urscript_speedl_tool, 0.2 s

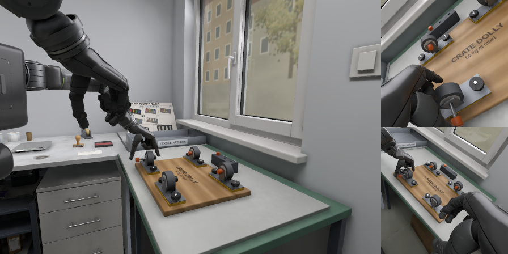R -178 50 389, -20 95 24, 64 -6 76, 37, tips 15 21 124, 24 72 125, 6 73 125, -10 40 66, -22 39 59. L -181 248 806, 0 100 0, -90 0 -43, 69, tips 15 11 123, 15 -102 125, 7 -44 74, -10 -40 66, -21 -39 59. Base. Camera 335, 0 15 99, 100 -2 0

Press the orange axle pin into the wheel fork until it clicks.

speedl(in_tool([0.000, 0.000, 0.000, 0.00, 0.00, 0.00]), a=5) # right
rq_move(157) # right
set_thumb([0.000, 0.000, 0.000]) # right
set_index([0.000, 0.000, 0.000]) # right
set_middle([0.000, 0.000, 0.000]) # right
set_ring([0.000, 0.000, 0.000]) # right
set_little([0.000, 0.000, 0.000]) # right
speedl(in_tool([-0.001, -0.008, 0.020, 0.00, 0.00, 0.00]), a=5) # left
rq_move(115) # left
set_thumb([0.000, -0.070, 0.003]) # left
set_index([0.000, 0.063, 0.007]) # left
set_middle([0.000, 0.000, 0.000]) # left
set_ring([0.000, 0.000, 0.000]) # left
set_little([0.000, 0.000, 0.000]) # left
set_base([0.000, 0.000, 0.00])
